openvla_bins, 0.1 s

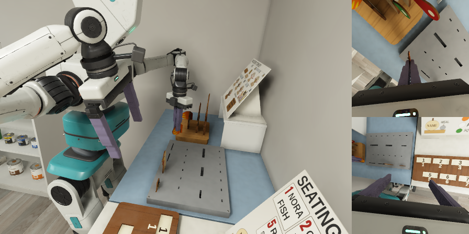R -124 42 526, 16 81 57, -22 59 -78, 128. L 5 53 1008, -6 92 38, 69 31 -65, 3. Base. Camera 531, 7 -92 -39

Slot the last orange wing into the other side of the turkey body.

128 128 128 128 128 128 255 132 119 139 127 142 133 0 128 128 128
